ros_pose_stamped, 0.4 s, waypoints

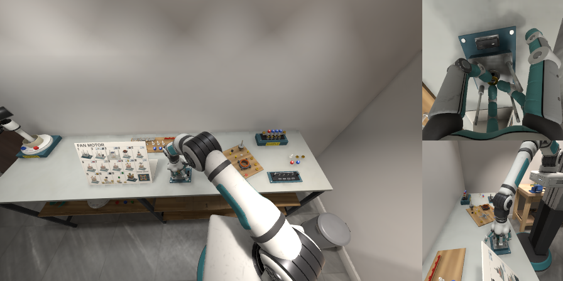R 481 474 900, 0 0 -100, -59 81 0, 16, tips 0 -16 131, 89 -29 145, 10 13 132, -10 13 132, -90 -29 145. Base. Camera 20 200 1808, 64 7 -76, 12 -99 0
pose: {position: {x: 0.4807, y: 0.4742, z: 0.8998}, orientation: {x: 0.311, y: -0.950, z: 0.001, w: 0.001}}
gripper: {position: 0.0162}
thumb: {thumb_x: 0.0000, thumb_y: -0.0156, thumb_z: 0.1313}
index: {index_x: 0.0887, index_y: -0.0287, index_z: 0.1452}
middle: {middle_x: 0.0097, middle_y: 0.0132, middle_z: 0.1315}
ring: {ring_x: -0.0096, ring_y: 0.0132, ring_z: 0.1316}
little: {little_x: -0.0896, little_y: -0.0294, little_z: 0.1446}
base: {forward: 0.0000, left: 0.0000, turn_left: 0.000}

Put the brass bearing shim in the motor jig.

pose: {position: {x: 0.4804, y: 0.4747, z: 0.8965}, orientation: {x: 0.311, y: -0.950, z: 0.000, w: -0.001}}
gripper: {position: 0.0016}
thumb: {thumb_x: 0.0000, thumb_y: -0.0082, thumb_z: 0.1258}
index: {index_x: 0.0887, index_y: -0.0286, index_z: 0.1453}
middle: {middle_x: 0.0047, middle_y: 0.0064, middle_z: 0.1260}
ring: {ring_x: -0.0049, ring_y: 0.0069, ring_z: 0.1268}
little: {little_x: -0.0894, little_y: -0.0293, little_z: 0.1447}
base: {forward: -0.0002, left: -0.0002, turn_left: 0.000}
